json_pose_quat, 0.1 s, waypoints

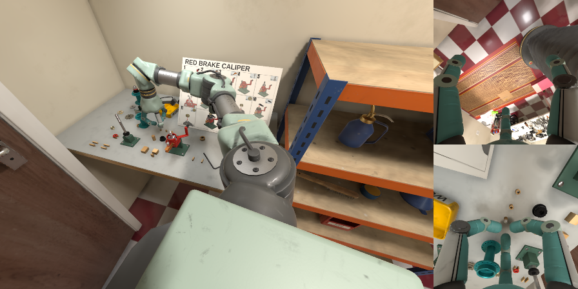R 514 -513 35, 0 0 -100, 7 100 0, 15, tips 0 -16 132, 14 8 132, -13 7 132. L 326 357 242, 0 0 -100, 0 -100 0, 142, tips 0 82 147, 71 -41 147, -71 -41 147. Base. Head -68 46. Camera 54 -75 502, 26 -65 -72, -93 -37 0
{"right": {"position": [0.514, -0.513, 0.035], "rotation": [0.001, 0.037, 0.999, 0.000], "gripper": 0.015, "thumb": [0.000, -0.016, 0.132], "index": [0.014, 0.008, 0.132], "middle": [-0.013, 0.007, 0.132]}, "left": {"position": [0.326, 0.357, 0.242], "rotation": [0.002, -1.000, 0.000, -0.002], "gripper": 0.142, "thumb": [0.000, 0.082, 0.147], "index": [0.071, -0.041, 0.147], "middle": [-0.071, -0.041, 0.147]}, "base": [0.000, 0.000, 0.000], "head": [-1.192, 0.800]}

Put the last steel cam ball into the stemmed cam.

{"right": {"position": [0.514, -0.514, 0.012], "gripper": 0.016, "thumb": [0.000, -0.015, 0.132], "middle": [-0.014, 0.007, 0.132]}, "left": {"rotation": [0.000, -1.000, 0.000, 0.000]}, "head": [-1.177, 0.799]}
